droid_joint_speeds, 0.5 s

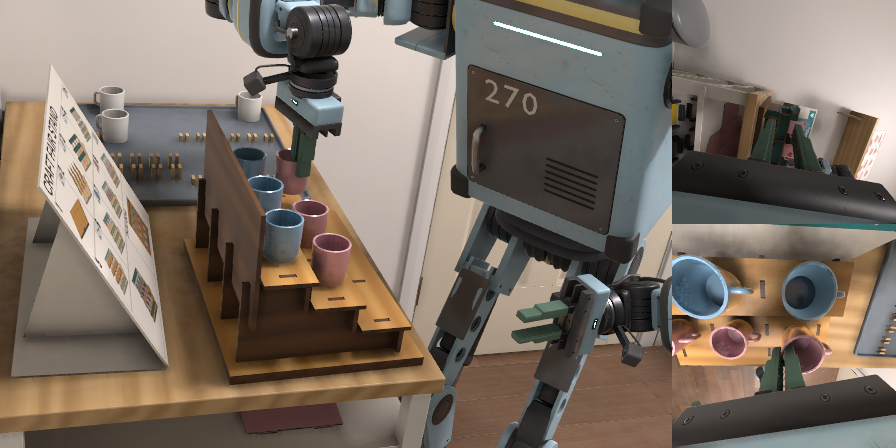R joints 102 54 -82 126 88 -97 91, 384 -229 186, -2 -4 -100, -32 -95 5, 5. L joints 59 50 -122 124 -80 -80 24, 309 138 58, 90 -43 1, -1 0 100, 24. Torso joints 462. Base. Camera 1331 519 724, -72 -51 -46, -62 77 12

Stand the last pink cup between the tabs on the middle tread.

[-0.06, -0.01, -0.08, -0.02, -0.10, 0.08, 0.01, 1.00, -0.01, 0.00, 0.00, -0.01, 0.00, 0.00, 0.01, 0.78, 0.002, 0.000, 0.000, 0.000]
